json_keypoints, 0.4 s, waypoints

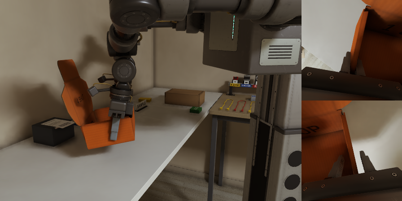R 486 -154 906, 17 -6 -98, -8 -100 5, 44. L 503 63 907, 18 3 -98, -9 -100 -4, 9. Base. Camera 493 782 1191, -14 -96 -23, -99 15 0
{"right": {"points": [466.3, -146.4, 1024.3, 488.6, -121.7, 904.7, 483.5, -185.6, 907.7]}, "left": {"points": [480.8, 60.1, 1025.3, 501.4, 49.1, 906.7, 503.8, 77.8, 908.0]}, "base": [0.0, 0.0, 0.000]}

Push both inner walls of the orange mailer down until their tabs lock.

{"right": {"points": [431.3, -148.0, 993.1, 465.4, -128.9, 875.2, 455.6, -192.1, 879.6]}, "left": {"points": [460.8, 57.1, 989.2, 490.8, 41.0, 873.3, 494.9, 68.2, 873.9]}, "base": [0.3, 0.0, -0.001]}
